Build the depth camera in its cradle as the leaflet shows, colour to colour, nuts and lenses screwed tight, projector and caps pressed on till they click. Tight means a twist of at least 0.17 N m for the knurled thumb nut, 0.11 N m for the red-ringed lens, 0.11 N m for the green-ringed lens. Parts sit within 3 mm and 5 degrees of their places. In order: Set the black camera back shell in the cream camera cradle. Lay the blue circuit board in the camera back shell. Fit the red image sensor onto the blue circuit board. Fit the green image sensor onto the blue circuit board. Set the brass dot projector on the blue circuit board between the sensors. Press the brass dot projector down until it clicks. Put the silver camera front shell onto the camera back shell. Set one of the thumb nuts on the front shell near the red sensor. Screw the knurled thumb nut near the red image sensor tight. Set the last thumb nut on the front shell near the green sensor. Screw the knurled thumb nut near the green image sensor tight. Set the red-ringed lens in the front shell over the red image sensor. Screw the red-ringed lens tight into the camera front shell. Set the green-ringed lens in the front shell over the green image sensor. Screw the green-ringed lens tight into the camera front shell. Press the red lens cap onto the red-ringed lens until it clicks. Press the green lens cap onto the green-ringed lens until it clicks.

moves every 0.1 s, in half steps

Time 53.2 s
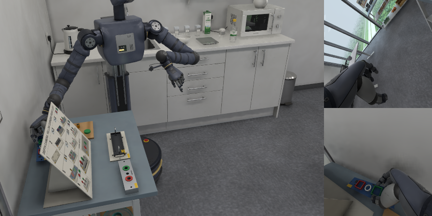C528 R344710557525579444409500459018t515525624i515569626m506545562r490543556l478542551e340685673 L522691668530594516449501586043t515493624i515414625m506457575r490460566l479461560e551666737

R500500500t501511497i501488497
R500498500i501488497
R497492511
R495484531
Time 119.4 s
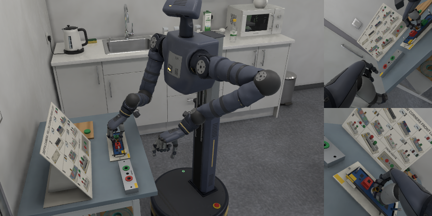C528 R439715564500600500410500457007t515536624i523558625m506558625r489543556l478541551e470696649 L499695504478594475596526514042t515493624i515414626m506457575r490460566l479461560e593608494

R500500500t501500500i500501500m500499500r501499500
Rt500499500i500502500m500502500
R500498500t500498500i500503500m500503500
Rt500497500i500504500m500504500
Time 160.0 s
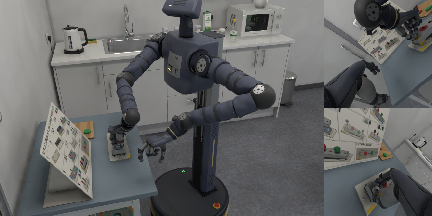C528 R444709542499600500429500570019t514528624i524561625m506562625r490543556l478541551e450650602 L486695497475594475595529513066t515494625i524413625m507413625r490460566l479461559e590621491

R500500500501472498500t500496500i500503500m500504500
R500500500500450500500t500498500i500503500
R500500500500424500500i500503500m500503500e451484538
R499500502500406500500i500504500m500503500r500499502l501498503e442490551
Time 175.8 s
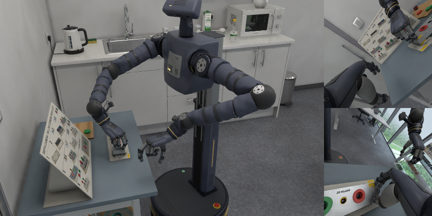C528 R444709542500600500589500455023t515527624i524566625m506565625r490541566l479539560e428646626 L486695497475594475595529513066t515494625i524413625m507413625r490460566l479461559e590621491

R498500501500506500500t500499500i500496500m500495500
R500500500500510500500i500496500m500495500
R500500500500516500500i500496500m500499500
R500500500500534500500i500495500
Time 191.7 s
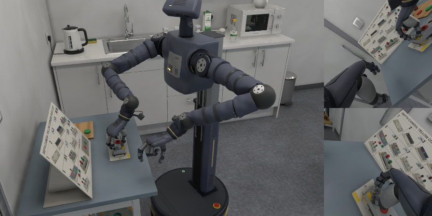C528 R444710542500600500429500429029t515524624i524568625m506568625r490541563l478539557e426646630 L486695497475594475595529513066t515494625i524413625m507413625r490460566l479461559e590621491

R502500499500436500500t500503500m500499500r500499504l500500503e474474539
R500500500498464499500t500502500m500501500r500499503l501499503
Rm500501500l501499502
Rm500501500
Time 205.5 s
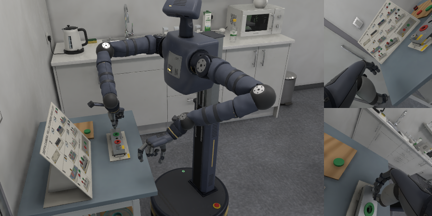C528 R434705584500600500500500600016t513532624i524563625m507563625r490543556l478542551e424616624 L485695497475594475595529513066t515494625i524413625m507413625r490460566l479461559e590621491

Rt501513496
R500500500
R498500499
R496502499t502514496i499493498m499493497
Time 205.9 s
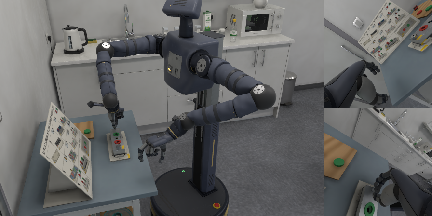C528 R433705584500600500500500600016t513532624i524563625m507563625r490543556l478542551e424616624 L486695496475594475595529513066t515494625i524413625m507413625r490460566l479461559e590621491

R496504501
R499504502t503515496i499492498m499492497
R498502501t503515495
R499502498t502515495
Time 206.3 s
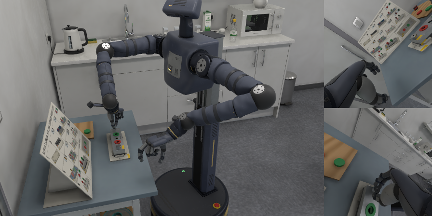C528 R433706584500600500500500600015t515533624i524563625m506562625r490543556l478542551e424617624 L486695497475594475595529513066t515494625i524413625m507413625r490460566l479461559e590621491

R502502499t501513496i498493498m500494498
hold
R502500501
R501500502
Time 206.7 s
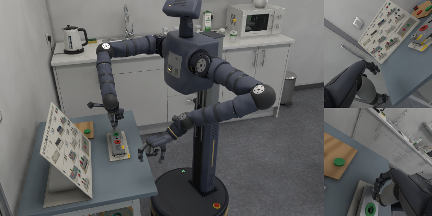C528 R433706584500600500500500600015t515533624i524564625m506563625r490543556l478542551e424617624 L486695497475594475595529513066t515494625i524413625m507413625r490460566l479461559e590621491

R499500502
hold
R498502501
R499502498
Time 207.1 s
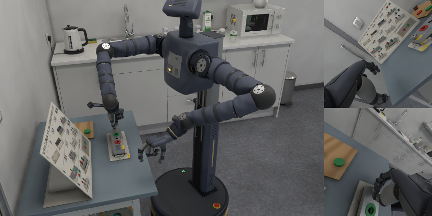C528 R433706584500600500500500600015t515533624i524564625m506563625r490543556l478542551e424617624 L486695497475594475595529513066t515494625i524413625m507413625r490460566l479461559e590621491

hold
Rt501514495i499491497m500493497
R500502500t501516495i499490497m500492497
Rt502518494i498490496m500491496
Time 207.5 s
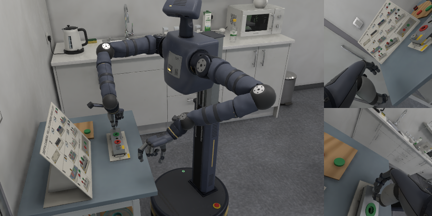C528 R433706584500600500500500600015t515533624i524563625m506562625r490543556l478542551e424617624 L486695497475594475595529513066t515494625i524413625m507413625r490460566l479461559e590621491

Rt501514496i498493498m500494498
Rt501516495i498492497m500493497e495524510 Le499500498
Rt501513496i499493498m500494498e489546524
Rt501515495i499492497m500493497e490556524
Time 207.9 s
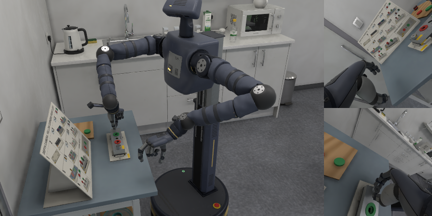C528 R433706584500600500500500600015t515532624i524563625m506562625r490543556l478542551e423622626 L486695497475594475595529513066t515494625i524413625m507413625r490460566l479461559e590621491

Rt502517495i499491497m500492497e493556525
Rt502519494i498490497e498558520
R500504500t501517494i498491497e500546515
R500508500t502519494i498490497e502520506
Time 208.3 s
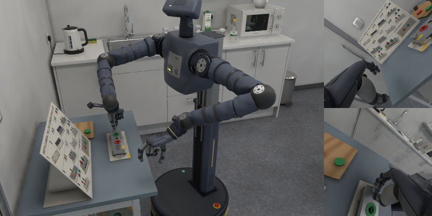C528 R433706584500600500500500600015t515533624i523563625m506562625r490543556l478542551e422633630 L486695497475593475595529513066t515494625i524413625m507413625r490460566l479461559e590621491

R501510502e501502498
R501514502e501494496
R500516500500508500500e501500498
R500514500500526500500e501506502
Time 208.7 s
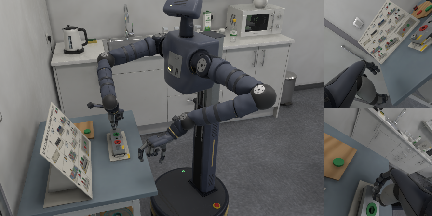C528 R433707584499600500505500600015t515532624i523563625m506561624r490543556l478542551e422632630 L486695497475593475595529513066t515494625i524413625m507413625r490460566l479461559e590621491

R499514502499552498500
R499514502499580498500
R499512502499596498500
R499512504500602500500
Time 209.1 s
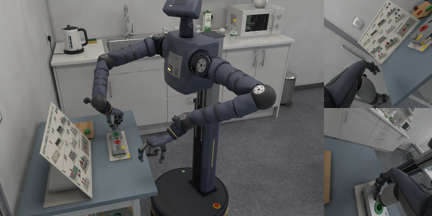C528 R433707584500600500559500580015t513532624i523562624m506562624r490543556l478542551e421635634 L486695497475594475595529513066t515494625i524413625m507413625r490460566l479461559e590621491

R497512505500604500500
R497512505499604498500
R500512506499604498500t506520493
R500512506500604500500
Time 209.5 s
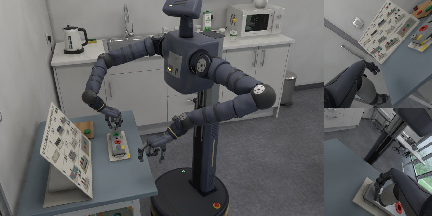C528 R433707585499600500598501517015t513532624i523562624m506561624r490543556l478542551e418638649 L486695497475593475595529513066t515494625i524413625m507413625r490460566l479461559e590621491

R502512506500604500500
R502512506499604498500
R501512504499604498500
R503512503500604500500
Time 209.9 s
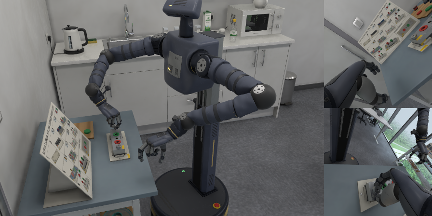C528 R433707585499600501583501445015t514532624i523562624m506561624r490543556l478542551e417639669 L486695497475593475595529513066t515494625i524413625m507413625r490460566l479461559e590621491

R503512503500598500500
R503510503498586499500
R503512503499576498500
R505510503499560498500
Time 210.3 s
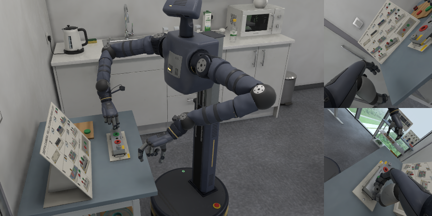C528 R433708586500600501537501407015t515533624i523563625m506562625r490543556l478542551e418636682 L486695497475594475595529513066t515494625i524413625m507413625r490460566l479461559e590621491

R502506499498538501500
R507498496498522501500e510526514
R508498498500516500500e530580522
R506498498500516500500e550618527
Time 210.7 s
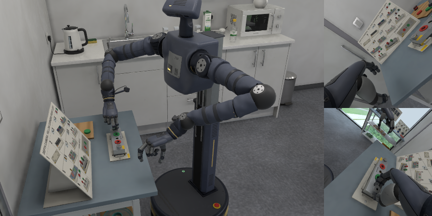C528 R434708585500600500520500402015t515532624i523563625m506561625r490543556l478542551e421643686 L485695497475594475595529513066t515494625i524413625m507413625r490460566l479461559e590621491

R502500499500518500500e563626521
R502500499500518500500e567616509
R500500500500518500500e568602498
R502500499500518500500e568590490
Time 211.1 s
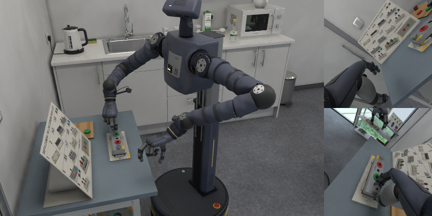C528 R434708585500600500507500400015t515532624i523563625m506561625r490543556l478542551e435667688 L486695497475594475595529513066t515494625i524413625m507413625r490460566l479461559e590621491

R502500501500518500500e564578485
R502500501500518500500e563568479
R502500499500518500500e561562475
R501500498501528502500e592580453
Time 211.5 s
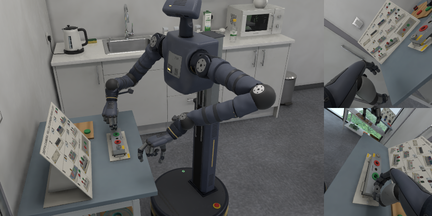C528 R433708585500600499492499400015t516532624i523563625m506561625r490543556l478542551e448682684 L486695497475594475595529513066t515494625i524413625m507413625r490460566l479461559e590621491

R501500498501542502500e632596425
R502500501502536499500e612568435
R502500501502518499500
hold
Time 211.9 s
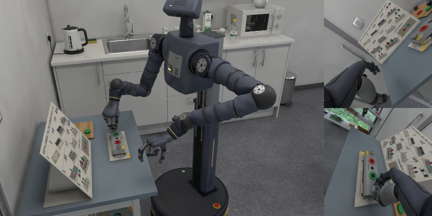C528 R434708585500600500472500404015t516533624i523563625m506561625r490543556l478542551e468695673 L486695496475594475595529513066t515494625i524413625m507413625r490460566l479461559e590621491

hold
Rt502517494i499490497m499494498e507506494
R502500499500498500500t501508498i500496499m500497499e513508488
R502500499500496500500t500499500i500501500m500501500e513508488
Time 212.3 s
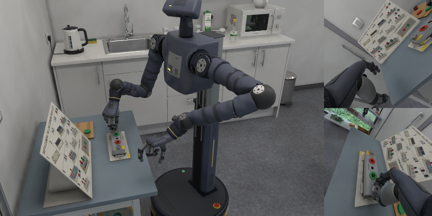C528 R434708586500600500473500404016t516532624i524564625m506562625r490543556l478542551e470696672 L486695497475594475595529513066t515494625i524413625m507413625r490460566l479461559e590621491

R500500500500490500500t500498500i499502500m500502500e508504491
R500500500500474500500t500497500i499503500m500503500
R500500500500452500500t500497500i500504500m500504500
R499500502500426500500t500497500i500503500
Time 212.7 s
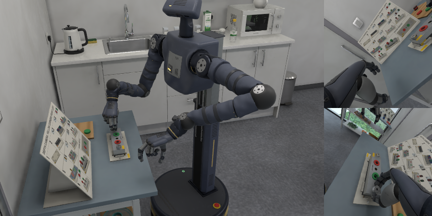C528 R434709585500600500499500400023t515528624i523568625m506566625r490543556l478542551e467695671 L486695497475593475595529513066t515494625i524413625m507413625r490460566l479461559e590621491

R496500501500406500500i501500500
R496500501500398500500i500499500e412454485
R496498499499398498500t500498500m500501500r500499502l500499501
R498498499499398498500r500499504l501498503
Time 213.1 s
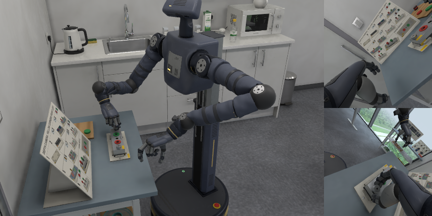C528 R433709586500600500567500426026t515526624i523568625m506567625r490542557l478541552e449686668 L486695497475594475595529513066t515494625i524413625m507413625r490460566l479461559e590621491

R499498498499396498500l500499503e418432456
R499498498500396500500e406410459
R496498499500398500500r500500502l500500502e413400453
R498500499500398500500e428400440
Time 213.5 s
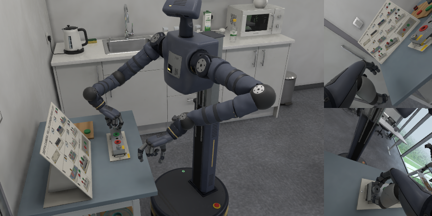C528 R433708585500600500600500494027t515526624i523568625m506568625r490542560l478540555e432669659 L485695497475594475595529513066t515494625i524413625m507413625r490460566l479461559e590621491

R498500499500398500500r500500502e444400431
R499500498500398500500r500500502l500500502e459402425
R501498498502398499500r500500502e473404423
R499500498502398499500r500500502e484404419
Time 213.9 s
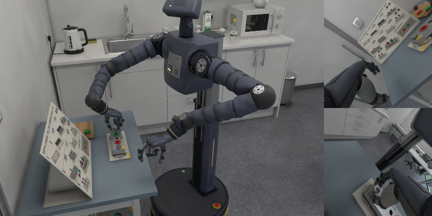C528 R433708585499600500576500564027t515526624i523568625m506568625r490542563l478540557e422648643 L486695497475594475595529513066t515494625i524413625m507413625r490460566l479461559e590621491

R499500498500400500500r500500502l501500502e493408429
R500500500500416500500
R501500502502438499500e505472469
R501500502502466499500r500499501l500499501
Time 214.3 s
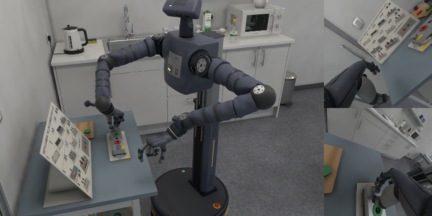C528 R433708584500600500531500595027t515526624i523568625m506568625r490542565l478540559e422635632 L486695496475594475595529513066t515494625i524413625m507413625r490460566l479461559e590621491

R500500500500488500500
Rr500499501
Rl501500500
Rt500504500i500496500m500496500
R500500500500502500500t500505500i500495500m500495500
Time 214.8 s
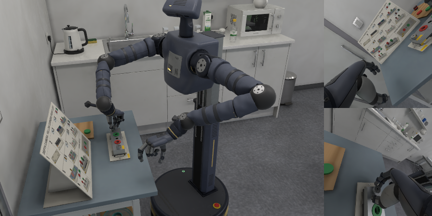C528 R433708584500600500529500596024t515527624i523566625m506566625r490540566l479539559e422635631 L486695497475594475595529513066t515494625i524413625m507413625r490460566l479461559e590621491

Rt500505500i500495500m500495500
R500500500500504500500t500504500i501500500m500501500
R500500500500506500500t500504500i500501500
R499500498500510500500t500501499i500498499m500498499
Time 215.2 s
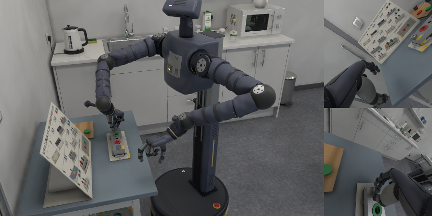C528 R433708584500600500531500595020t515531625i524565626m506566626r490540566l479539559e422635632 L486695497475594475595529513066t515494625i524413625m507413625r490460566l479461559e590621491

R500502500500516500500t500507498i499494499m500493498r500500499l500500499
R501502502500534500500t501514495i499490497m500489496r500500497l500500497
R499500502500556500500t502518494i498489497m500489496
R498500501498578499500t502518494r500500497
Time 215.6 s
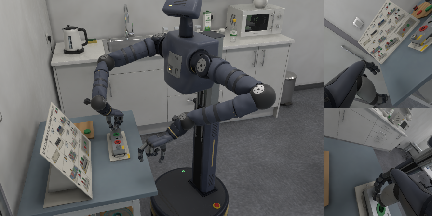C528 R433709585500600501560500580015t514533624i524562625m507564625r490540563l479539557e421637635 L486695497475594475595529513066t515494625i524413625m507413625r490460566l479461559e590621491

R498500501498592501500t502512496i499495498m499492497r500500497l501501498
R501500502500598500500i499494498l501501498
R501500502500600500500t503514496i499493498m499491497r500500497l501501498
R501500502498600501500t502512497i499494499m500492498r500501497l500500498
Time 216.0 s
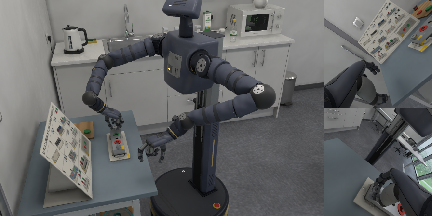C528 R433709585499600501598500519015t515533624i524563625m506564625r490540560l479540554e418640648 L486695497475594475595529513066t515494625i524413625m507413625r490460566l479461559e590621491

R501500502498600501500l500500498
R501500502498600499500t501514496i499493498m500492497r500501497l500500498
R501500502499600498500t502516494i499492497m499491496l500501498
R500500500500600500500t502518493i498491497m499490495r500501498e503486587
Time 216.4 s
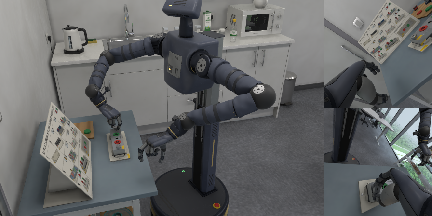C528 R433708586500600501590500456015t515533624i524562625m507564626r490541557l478541552e418641668 L486695497475594475595529513066t515494625i524413625m507413625r490460566l479461559e590621491

R500500500498596501500l500501499
R500500500498586501500r500502499
R500500500500578500500t502517494
R500500500500566500500m499490496e506492534
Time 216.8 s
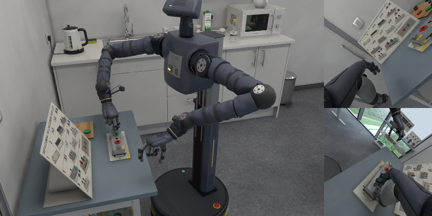C528 R434709586500600501539501408015t515533624i523562625m506564625r490543556l478542551e418636681 L486695497475594475595529513066t515494625i524413625m507413625r490460566l479461559e590621491

R500500500498546501500t501514496i499493498m500491497
R503498497498526501500t501511497i499494499m500493498e516542520
R503498497500518500500i499494498e535590525
R503498495500518500500t502514496e554622521
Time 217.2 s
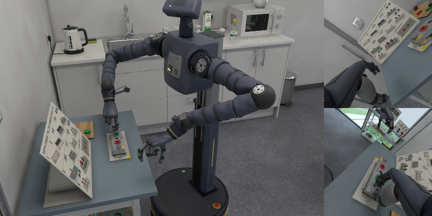C528 R434708585500600500519500402016t515532624i523561625m506563625r490543556l478542551e422646687 L485695497475594475595529513066t515494625i524413625m507413625r490460566l479461559e590621491

R499500498500520500500t502517494m499493497e569628513
R500500500500520500500t503519493i499494498m499492496e574618503
R498500501500520500500t503520493e573604493
R499500498500520500500t502518494i499492498m500491496e570590483
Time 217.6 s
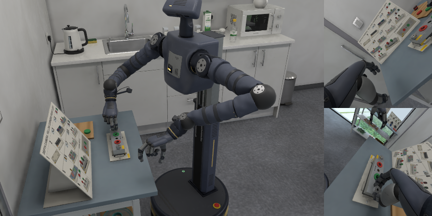C528 R434708585500600499504499400015t515533624i524562625m506564625r490543556l478542551e437670688 L486695497475594475595529513066t515494625i524413625m507413625r490460566l479461559e590621491

R500500500501518502500e568578477
R500500500501518502500e569570471
R501500498500530500500t502517494e598584450
R501500498500544500500t501512496i499495498m500493497e634596424
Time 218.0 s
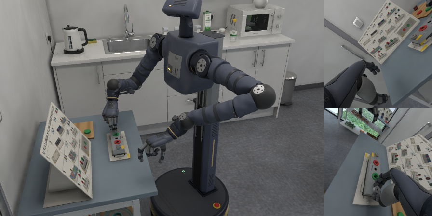C528 R434708585500600499485499401015t515533624i524561625m506564625r490543556l478542551e454687682 L486695497475594475595529513066t515494625i524413625m507413625r490460566l479461559e590621491

R502502501502538499500t502515495i499494498m500492497e609568434
Rt502517494i499493497m499491496
hold
Rt502512496i499496498m499493497
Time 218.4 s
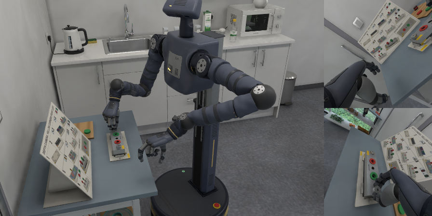C528 R434709586500600500473500404015t515533624i524561625m506564625r490543556l478542551e468696674 L486695497475594475595529513066t515494625i524413625m507413625r490460566l479461559e590621491

Rt502511497i499496499m500494498
Rt500505499i499498500m500497499e508504493
Rt499500500i500499500m501500500e513506488
R500500500500498500500t499498500i500501500m500502500e513506488
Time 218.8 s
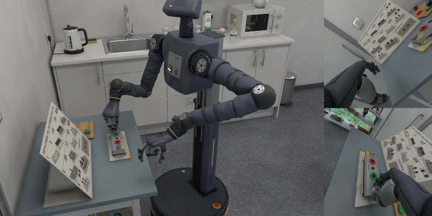C528 R434709585500600500473500404018t515531624i524562625m506565625r490543556l478542551e470696672 L486695496475594475595529513066t515494625i524413625m507413625r490460566l479461559e590621491

R498500501500494500500t500498500i500503500m500503500e511504488
R498500501500480500500t500497500i500503500m499503500e493498496
R500500500500458500500
R498500501500432500500
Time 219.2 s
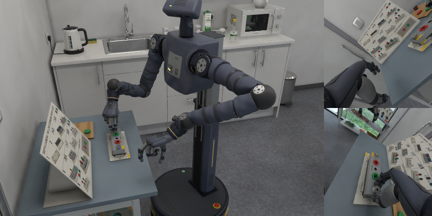C528 R434709585500600500495500400024t515528624i524566625m505568625r490543556l478542551e468696672 L486695497475594475595529513066t515494625i524413625m507413625r490460566l479461559e590621491

R498500501500412500500t500498500i500502500r500498504l500499504
R496500501500400500500m501500500l500499503
R498500501499396498500t500498500r500498507l501498506
R498498499499396498500r500500504l500499503
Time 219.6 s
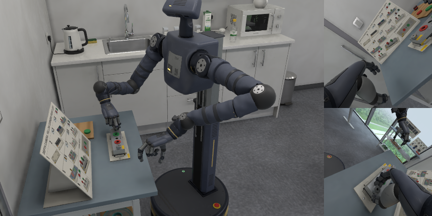C528 R433709586500600500563500422026t515526624i524567625m506568625r490541561l478540556e451688669 L486695497475594475595529513066t515494625i524413625m507413625r490460566l479461559e590621491

R499498498499396498500r500500504l500500503e416436458
R499498496500396500500i499501500l500500502e405414462
R496500499500398500500r500500502e410402456
R498500501502398499500r500500502e424400443
